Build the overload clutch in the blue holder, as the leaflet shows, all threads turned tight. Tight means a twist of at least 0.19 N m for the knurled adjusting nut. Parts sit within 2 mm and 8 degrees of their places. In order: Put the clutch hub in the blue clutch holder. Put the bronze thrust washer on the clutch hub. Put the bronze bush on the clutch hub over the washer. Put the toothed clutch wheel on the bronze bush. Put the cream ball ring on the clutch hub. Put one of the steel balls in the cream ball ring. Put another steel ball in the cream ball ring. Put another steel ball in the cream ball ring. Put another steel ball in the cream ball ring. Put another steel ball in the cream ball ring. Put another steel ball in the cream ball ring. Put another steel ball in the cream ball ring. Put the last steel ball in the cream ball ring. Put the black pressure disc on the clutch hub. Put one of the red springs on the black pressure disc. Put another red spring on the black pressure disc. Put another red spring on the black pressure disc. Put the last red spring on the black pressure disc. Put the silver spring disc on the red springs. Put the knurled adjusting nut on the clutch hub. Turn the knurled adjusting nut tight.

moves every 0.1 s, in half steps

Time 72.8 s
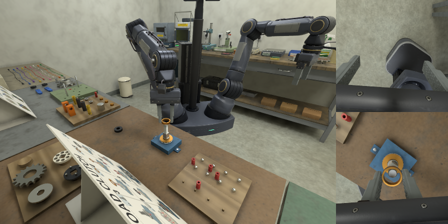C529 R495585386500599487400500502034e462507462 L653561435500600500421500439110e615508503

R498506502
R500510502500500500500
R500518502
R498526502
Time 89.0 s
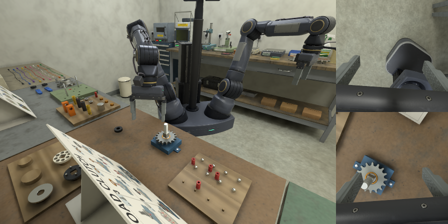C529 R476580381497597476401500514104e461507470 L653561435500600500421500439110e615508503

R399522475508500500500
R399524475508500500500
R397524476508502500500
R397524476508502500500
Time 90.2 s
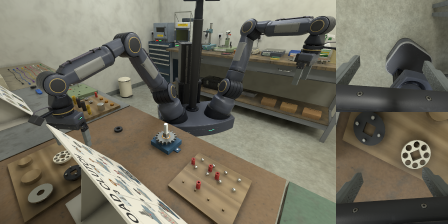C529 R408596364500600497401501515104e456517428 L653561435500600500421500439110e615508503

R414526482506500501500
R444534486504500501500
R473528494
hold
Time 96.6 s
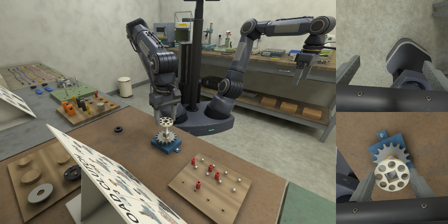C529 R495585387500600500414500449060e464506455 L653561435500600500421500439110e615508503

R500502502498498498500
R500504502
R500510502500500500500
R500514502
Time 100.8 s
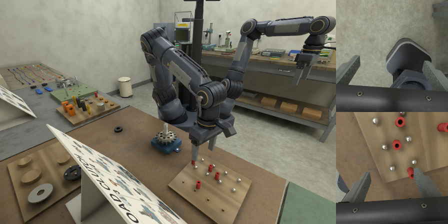C529 R529603359500600500420500441075e485515418 L653561435500600500421500439110e615508503

hold
R498498502500500500460
R498498502500500500460
R500498502500500500460
hold
R500500502500500500460
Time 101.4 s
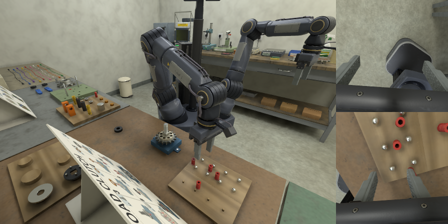C529 R529602359500600500420500441044e485515418 L653561435500600500421500439110e615508503

R498500502500500498472
hold
hold
hold
hold
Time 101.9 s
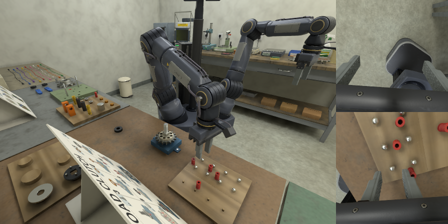C529 R529603359500600500420500441035e485515417 L653561435500600500421500439110e615508503

hold
hold
hold
hold
R498508502
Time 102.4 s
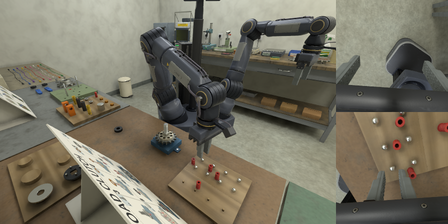C529 R529603359500600500420500441023e485515418 L653561435500600500421500439110e615508503

R497522503
R497532503
R497530503
R498520502
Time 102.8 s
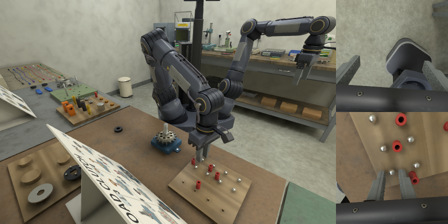C529 R528609359500600500420500441023e486516416 L653561435500600500421500439110e615508503

R500508502
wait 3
R498498502500500500484
hold
hold
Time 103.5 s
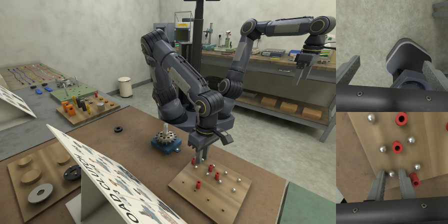C529 R528610360500600500420500441023e486516415 L653561435500600500421500439110e615508503

hold
R500500502
hold
R500494502
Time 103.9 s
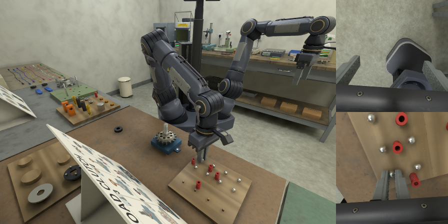C529 R528610360500600500419500441010e486516415 L653561435500600500421500439110e615508503

R497472503
R490450510
R471438529500498500500
R452436545500496500500
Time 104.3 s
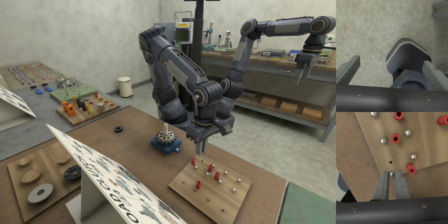C529 R526601362500600500420500440010e482513421 L653561435500600500421500439110e615508503

R439444557500496500500
R436450562500496500500
R433452564
R434452562502496500500
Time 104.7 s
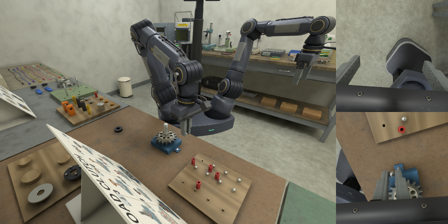C529 R512589375501600499422500438010e471507439 L653561435500600500421500439110e615508503

R431452563
R433456564500496500500
R431468565500496500500
R434488560502496502500
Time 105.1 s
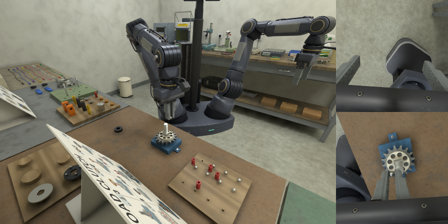C529 R497580389501600499424500435010e463506458 L653561435500600500421500439110e615508503

R456532534
R482572506
R497576493
R502556490
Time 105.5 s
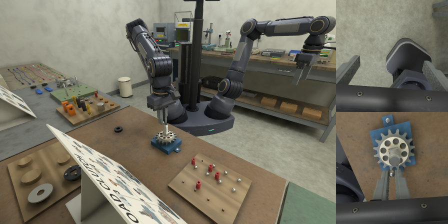C529 R492592393500600501424500435010e463506460 L653561435500600500421500439110e615508503

R503528495
R502506500
hold
hold
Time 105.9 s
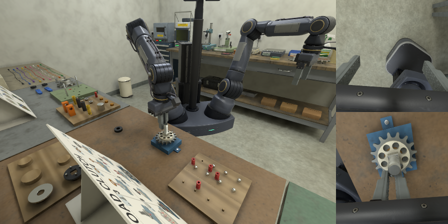C529 R492595392500600500424500435010e463506458 L653561435500600500421500439110e615508503

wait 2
R500500500
R500504500498498498500
R500508500
R498510502500500500500
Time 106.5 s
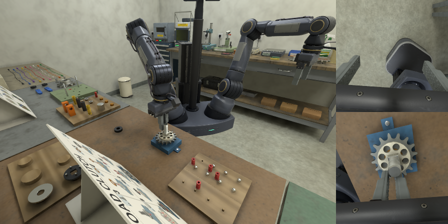C529 R492596392501600499425500434010e463506458 L653561435500600500421500439110e615508503

R498514502
R500518502
R500516502
R500512502
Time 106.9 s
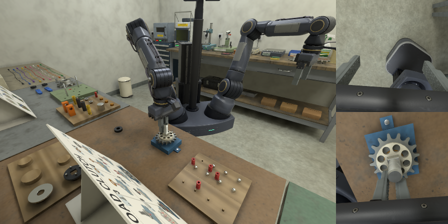C529 R492600392501600500425500434010e464506456 L653561435500600500421500439110e615508503

hold
hold
hold
R498498502500500500510
R498500500500500500508
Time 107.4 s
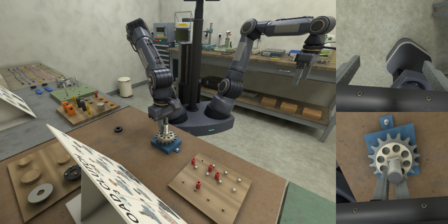C529 R492601392500600500425500434010e464506456 L653561435500600500421500439110e615508503

R500500500
hold
R500484502
R500460502
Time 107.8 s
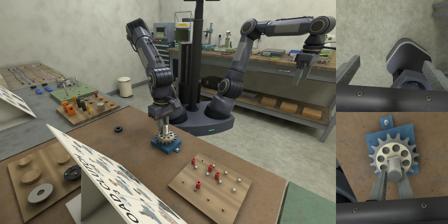C529 R492598392500600500425500434018e464506456 L653561435500600500421500439110e615508503

R500438502
R500426502
R509430488
R526450463500498500500
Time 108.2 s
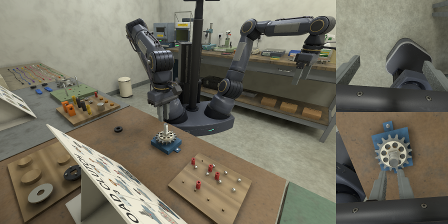C529 R493583390501600499425500434018e462506460 L653561435500600500421500439110e615508503

R541480443
R550514429500498500500
R553534425500498500500
R553538425500496500500
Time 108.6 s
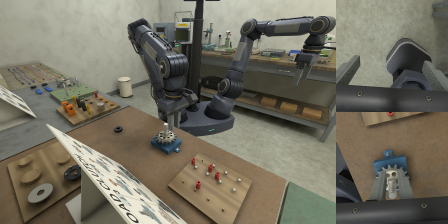C529 R503586376500600500426500433018e468507444 L653561435500600500421500439110e615508503

R553538423
R553536423498498500500
R553536425498498500500
R552536429498496500500
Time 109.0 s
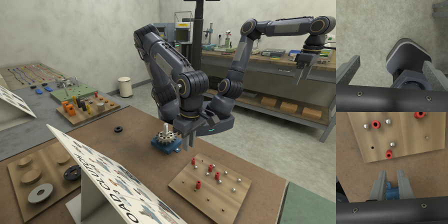C529 R516595357500600501427500431018e478512424 L653561435500600500421500439110e615508503

R543536442
R526540463
R510530482
R503514495
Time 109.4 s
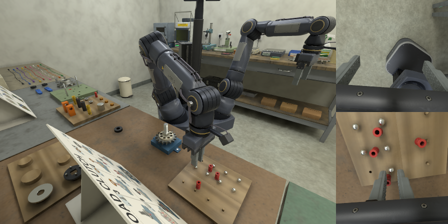C529 R522602349500600500428500430018e484518413 L653561435500600500421500439110e615509503

R500502500
hold
hold
R500514502500500500505
R503530503
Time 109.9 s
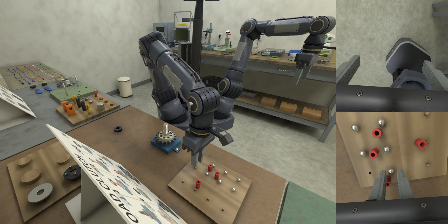C529 R522604349500600500428500430018e484518413 L653561435500600500421500439110e615508503

R502532502
R500524502
R500514502
hold
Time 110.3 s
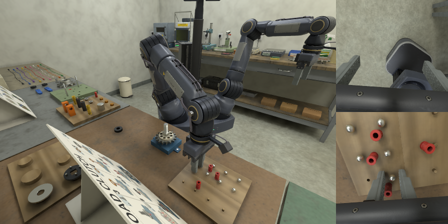C529 R523610349500600500428500430023e485519411 L653561435500600500421500439110e615508503

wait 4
R498498502500500500484
hold
hold
hold
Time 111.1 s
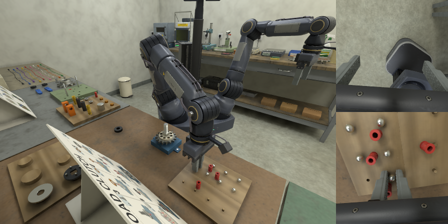C529 R522610349500600500428500430011e485519411 L653561435500600500421500439110e615508503

hold
hold
R499486504
R499460504500498500500
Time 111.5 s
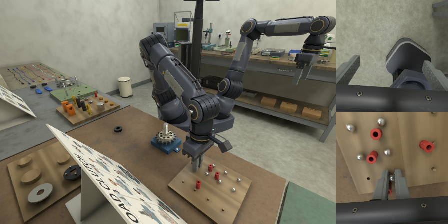C529 R522608350500600500428500430010e485519411 L653561435500600500421500439110e615508503

R494442511500490500500
R486440526500478500500
R482456537500468500500
R482478539500466500500
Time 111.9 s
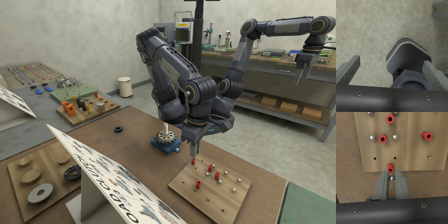C529 R520597355500600500442500418010e481515418 L653561435500600500421500439110e615508503

R482490539500464500500
R480494539500464500500
R479494541502464500500
R481494541502464500500
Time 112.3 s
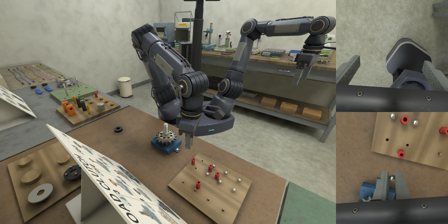C529 R516596364500600500467500406010e476512425 L653561435500600500421500439110e615508503

R482494539500466500500
R482494539500466500500
R479494541500464500500
R479494541500464500500
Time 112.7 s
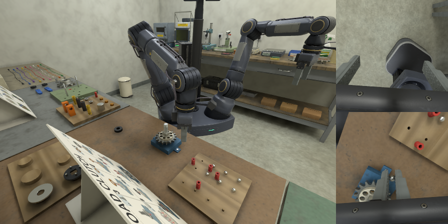C529 R511595372500600500493500400010e471510433 L653561435500600500421500439110e615508503

R482494539500466500500
R482494539502466500500
R481494541502464500500
R481494541500466500500
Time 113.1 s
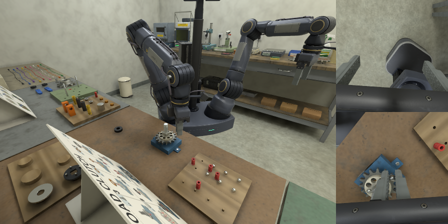C529 R507594381500600500521500402010e467508441 L653561435500600500421500439110e615508503

R481494541500466500500
R482494539500466500500
R480496539500464500500
R480496539500464500500
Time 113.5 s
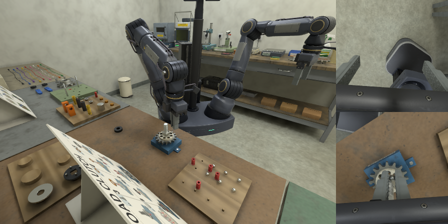C529 R504593388500600500543500410010e465507450 L653561435500600500421500439110e615508503

R482494539502464500500
R480496539502464500500
R479504522500472500500
R478518495500482500500
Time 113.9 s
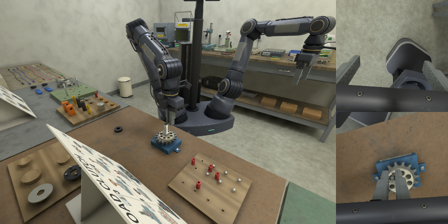C529 R500592395500600500564500423010e463506458 L653561435500600500421500439110e615508503

R483520482500492500500
R492510488
hold
hold
hold
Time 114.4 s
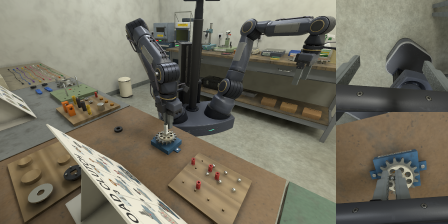C529 R497595393500600500567500426010e463506456 L653561435500600500421500439110e615508503

hold
R500500500
R500504500500500498500
R500508500
R500510500
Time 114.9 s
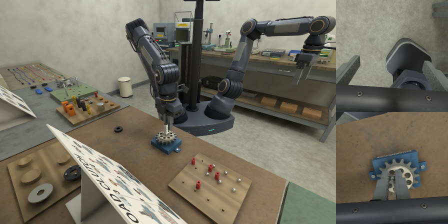C529 R498596392501600501567500426010e463506455 L653561435500600500421500439110e615508503

R500514502
R500518502
R500516502
R500512502
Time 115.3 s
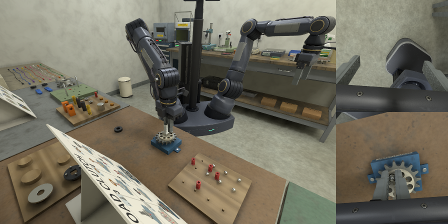C529 R498600393501600501567500426010e464507454 L653561435500600500421500439110e615508503

R498506500498500500500
hold
R500498502
hold
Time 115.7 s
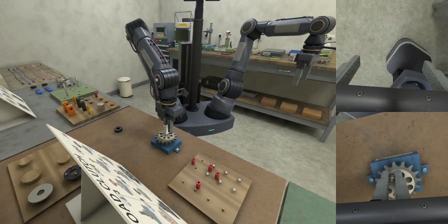C529 R498601392501600500567499426010e464507454 L653561435500600500421500439110e615508503

hold
hold
R500500502500500500510
R500500502500500500508
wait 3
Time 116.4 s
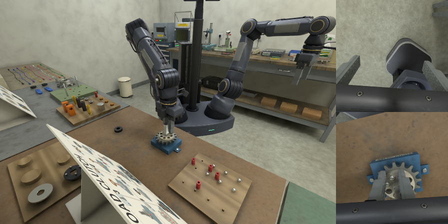C529 R498601392501600500567500426018e464507454 L653561435500600500421500439110e615508503

hold
R498482500
R498454500
R510436490500504500500
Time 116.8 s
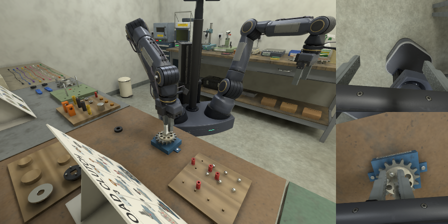C529 R498596392501600500567500426018e463506456 L653561435500600500421500439110e615508503

R530432474500512500500
R549454453500520500500
R565490436500528500500
R573518427500532500500
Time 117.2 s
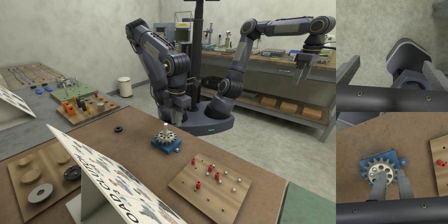C529 R507587383500600500556500417018e466507446 L653561435500600500421500439110e615508503

R579528425500534500500
R579530425500534500500
R577530426500534500500
R573528427498532500500
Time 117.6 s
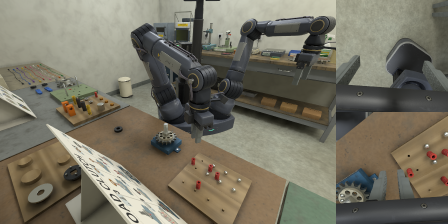C529 R525593366500600501532501405018e477513423 L653561435500600500421500439110e615508503

R573528427498532500500
R562530440498526500500
R542538458498518500500
R519530479498510500500
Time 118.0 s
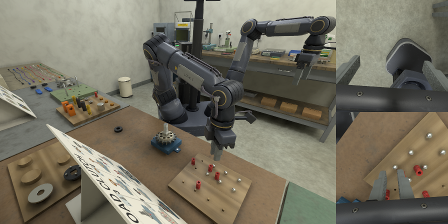C529 R538601353500600501513501401018e489520409 L654561435500600500421500439110e615508503

R506514493
hold
hold
hold
hold
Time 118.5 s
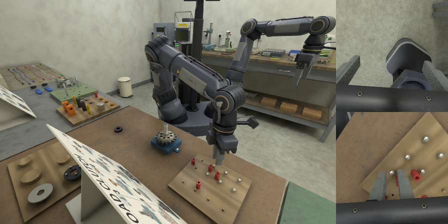C529 R539603351500600500512500401018e490521408 L653561435500600500421500439110e615508503

R495514503500500498505
R493530505
R493532503
R498526502
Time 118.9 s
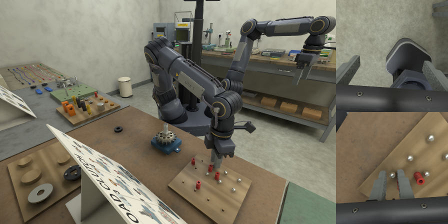C529 R539607352500600500512500401018e490522407 L653561435500600500421500439110e615508503

R500514502
hold
hold
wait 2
R498498502500500500484
